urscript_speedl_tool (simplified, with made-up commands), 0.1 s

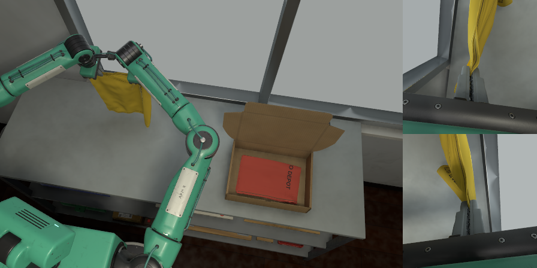R -223 1073 790, 3 96 29, 15 -29 95, 2. L -390 1075 814, 5 96 27, -15 28 -95, 3. Base. Camera 1457, 0 89 45, 100 0 0

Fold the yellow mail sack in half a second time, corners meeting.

right: speedl(in_tool([-0.001, 0.046, -0.004, -0.13, -0.01, 0.00]), a=5)
right: rq_move(255)
left: speedl(in_tool([0.002, -0.051, -0.006, 0.13, 0.01, 0.00]), a=5)
left: rq_move(255)
set_base([0.000, 0.000, 0.00])
